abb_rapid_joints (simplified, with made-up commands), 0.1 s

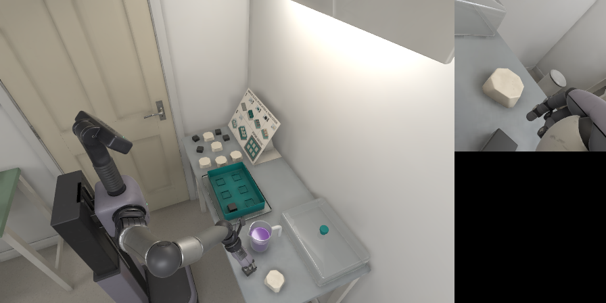R joints 153 51 7 121 68 65 -45, 454 -336 74, 16 5 -99, 30 -96 0, 34, tips 12 7 105, 13 72 105, 5 36 62, -8 34 55. Torso joints 748. Base. Camera 247 -737 1099, 24 69 -68, 94 -35 -3
MoveAbsJ [152.6,51.0,7.0,121.4,68.3,64.9,-44.5], v10, fine, tool0;
g_MoveTo 34.4;
Set_thumb [12.2,6.9,104.6];
Set_index [12.8,71.6,105.4];
Set_middle [5.3,36.2,62.3];
Set_ring [-8.2,33.6,55.2];
Set_torso [748.0];
Set_base [0.0,0.0,0.0];

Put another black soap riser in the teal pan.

MoveAbsJ [148.8,50.8,7.5,120.9,65.7,63.8,-41.7], v200, fine, tool0;
g_MoveTo 34.8;
Set_thumb [12.3,7.0,104.6];
Set_middle [5.3,36.2,62.4];
Set_ring [-8.2,33.6,55.3];
Set_base [-0.1,0.1,0.0];
